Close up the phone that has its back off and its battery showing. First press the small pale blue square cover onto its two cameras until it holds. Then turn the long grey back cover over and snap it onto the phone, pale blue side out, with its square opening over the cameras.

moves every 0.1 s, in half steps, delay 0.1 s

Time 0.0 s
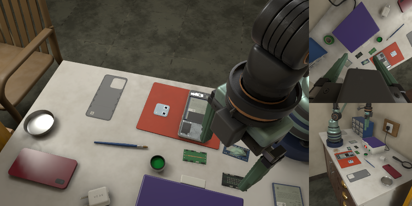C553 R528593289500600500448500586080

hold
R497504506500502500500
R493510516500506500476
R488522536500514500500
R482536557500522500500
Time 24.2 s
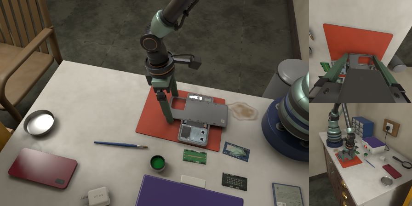C553 R514646352529596494520500598080

R497498500490500447500
R497500500489500451500
R499500501492500462500
R499502501495500476500
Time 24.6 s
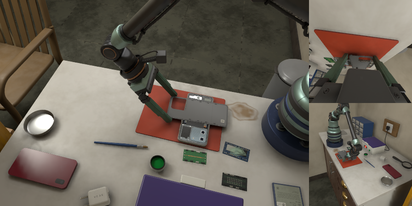C553 R514645352564576487521499598080

R500502503497500489500
R500502503499500499494
hold
hold
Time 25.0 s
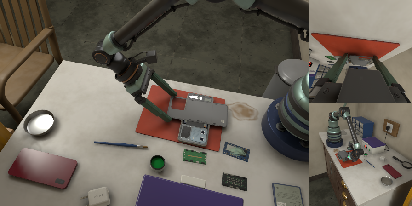C553 R514645352570570486521500598077

hold
hold
R499504501499500501497
hold
R500504503
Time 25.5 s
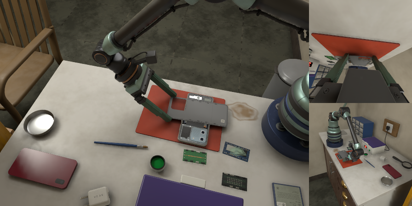C553 R514645352570570486521499598076

hold
R500502503
R496492504500500503500
R489476503500500506500
R472454504502498516500
R455438504505498527500
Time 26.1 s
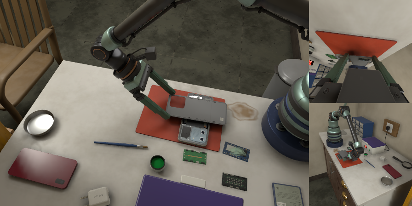C553 R512642353568572486520500598076

R437432506508498541500
R425430507512498552500
R417430507512498558500
R414430507510498559500
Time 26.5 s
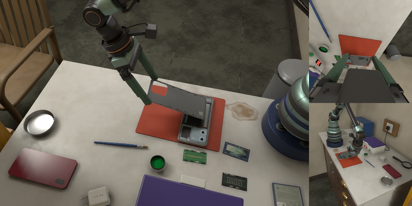C553 R497627354540591493519500598076

R414430507510496559500
R414432507510496559500
R413442508510498559500
R413454508510500562500
